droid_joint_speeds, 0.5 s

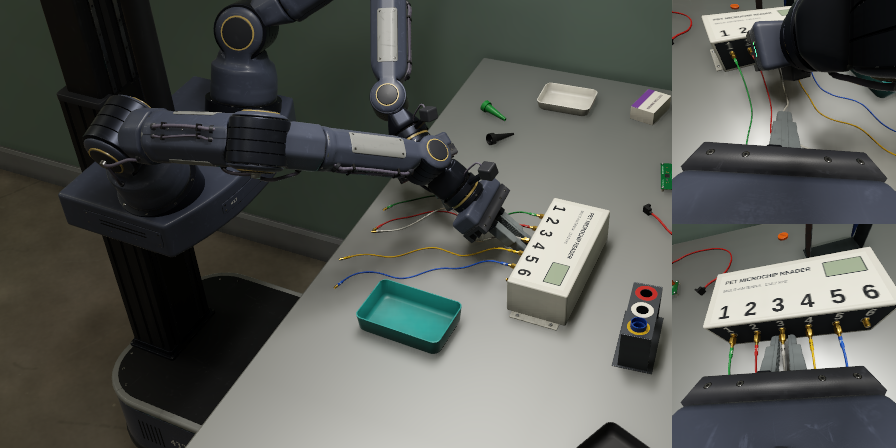R joints 1 73 33 70 61 -41 91, 732 -4 30, 77 7 -64, 2 -100 -8, 11. L joints 16 54 31 111 19 -29 115, 578 38 43, 71 -40 -58, -49 -87 1, 0. Torso joints 468. Camera 1182 -1253 1179, -43 65 -63, 87 48 -10

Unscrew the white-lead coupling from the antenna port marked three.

[0.00, -0.08, 0.03, 0.03, 0.10, -0.02, -0.08, 0.90, 0.00, 0.00, 0.00, 0.00, 0.00, 0.00, 0.00, 1.00, 0.000]
